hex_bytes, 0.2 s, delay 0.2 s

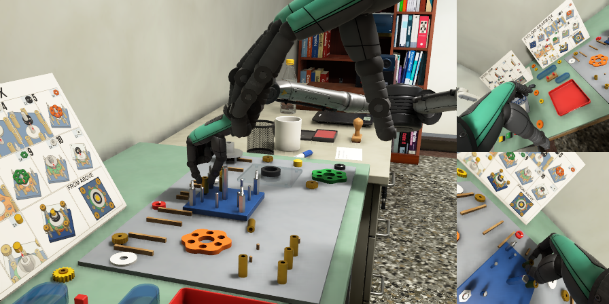R -45 350 1003, -3 100 3, -99 -3 16, 1, tips 16 35 124, 17 58 125, 7 45 62, -10 43 56, -22 42 51. L 74 101 434, 0 100 0, 98 0 -22, 96, tips 15 12 123, 21 -106 124, 4 -106 125, -13 -107 122, -28 -104 102. Base. Camera 408, 0 28 96, 100 -1 0

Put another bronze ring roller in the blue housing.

800800800800800800FFF800800800800800800800800800800800800800800800800800800800800800000800800800800800800800800800800800800800800800800800800
